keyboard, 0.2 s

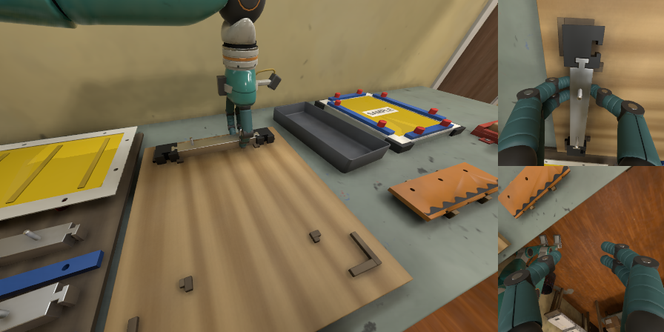R 468 48 50, 0 100 0, 98 0 -19, 59, tips 0 -39 146, 12 38 147, -12 38 147. L -20 207 337, -4 100 4, 32 5 -94, 24, tips 0 20 145, 12 -21 146, -12 -21 146. Base. Head 12 41. Camera 247, 0 66 75, 100 0 0

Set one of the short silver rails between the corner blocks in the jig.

L> x14 thumb 0 20 11 index 0 -17 8 middle 0 -15 7
